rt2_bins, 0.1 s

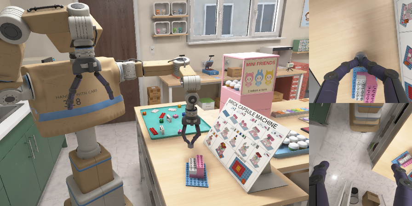R 343 -55 419, 0 0 -100, 0 100 0, 126, tips 0 -74 146, 0 74 147. L 374 413 94, 0 0 -100, 64 77 0, 6, tips 0 10 146, 0 -12 148. Base. Camera 1002 -282 629, -76 57 -33, 61 79 -4

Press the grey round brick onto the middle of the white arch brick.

0 128 128 128 128 128 128 0 128 128 128 128 128 128 138 118 131 128 128 125 255 128 128 128 128 128 128 128 128 128
